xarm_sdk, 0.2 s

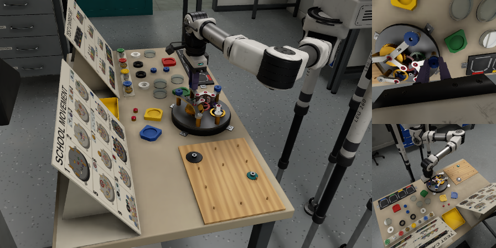R 623 -115 87, -1 0 -100, 9 -100 0, 22. Base. Camera 920 882 702, -21 -77 -61, -97 24 4
arm.set_servo_cartesian([623.5, -115.4, 87.0, -180.0, 0.4, 5.0])
arm.set_gripper_position(172)
base.move(0.0, 0.0, 0.0)

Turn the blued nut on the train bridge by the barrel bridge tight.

arm.set_servo_cartesian([623.4, -115.4, 87.1, -180.4, 0.1, -26.6])
arm.set_gripper_position(2)
base.move(0.0, 0.2, 0.0)
